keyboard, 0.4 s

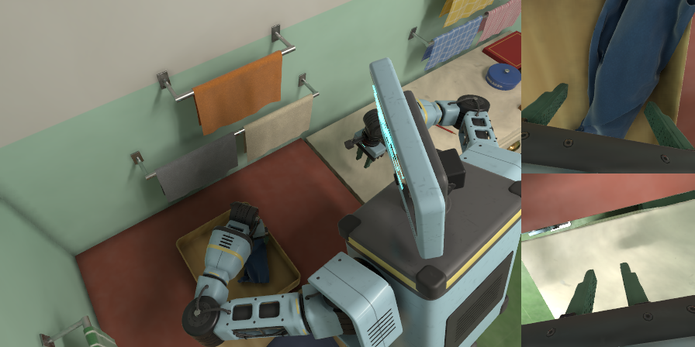R 345 1124 799, -1 100 -1, -53 0 85, 35. L -77 1170 493, 0 100 -1, 98 0 22, 108. Base. Camera 1220, -3 83 55, 100 3 0

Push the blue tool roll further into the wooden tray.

L> f2
